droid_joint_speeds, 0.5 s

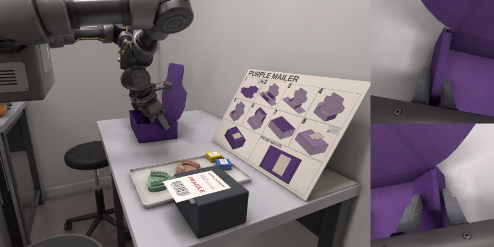R joints 99 10 -120 121 -61 -37 19, 496 -70 63, 50 15 -85, 2 -99 -17, 34. L joints 96 17 -124 118 -60 -35 3, 505 144 22, 44 -2 -90, -7 -100 -1, 9. Torso joints 701. Base. Camera 222 -893 330, 38 87 -29, 92 -40 0

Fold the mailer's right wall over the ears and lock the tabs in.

[0.00, -0.23, -0.08, -0.12, -0.27, 0.17, 0.29, 0.90, 0.00, -0.01, 0.00, 0.00, -0.01, 0.01, 0.01, 0.93, -0.001, 0.000, 0.000, 0.002]
